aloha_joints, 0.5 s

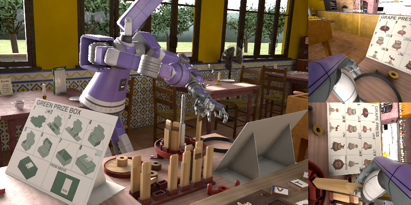R joints 105 3 -105 85 36 -102 59, 546 -16 238, 13 -70 -70, 98 19 0, 2, tips 15 37 124, 24 53 125, 6 54 125, -10 36 60. L joints 66 74 -80 107 14 -28 120, 502 298 133, 29 -50 -82, -87 -50 0, 68, tips 15 -5 125, 24 -88 125, 6 -88 125, -10 -41 65. Torso joints 475. Base. Camera 1192 -1328 616, -56 80 -22, 82 58 3
[1.157, 1.290, -1.402, 1.861, 0.239, -0.485, 2.102, 0.71, 0.015, -0.005, 0.125, 0.024, -0.088, 0.125, 0.006, -0.088, 0.125, -0.010, -0.041, 0.065, 1.825, 0.055, -1.824, 1.489, 0.627, -1.776, 1.023, 0.02, 0.015, 0.037, 0.124, 0.024, 0.053, 0.125, 0.006, 0.054, 0.125, -0.010, 0.036, 0.060, 0.475, 0.000, 0.000, 0.000]

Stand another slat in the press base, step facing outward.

[1.156, 1.290, -1.402, 1.861, 0.239, -0.485, 2.103, 0.71, 0.015, -0.005, 0.125, 0.024, -0.088, 0.125, 0.006, -0.089, 0.125, -0.010, -0.041, 0.065, 1.812, 0.058, -1.824, 1.483, 0.616, -1.771, 1.044, 0.00, 0.021, 0.076, 0.101, 0.019, 0.034, 0.115, 0.005, 0.035, 0.113, -0.010, 0.036, 0.060, 0.475, 0.000, 0.000, 0.000]
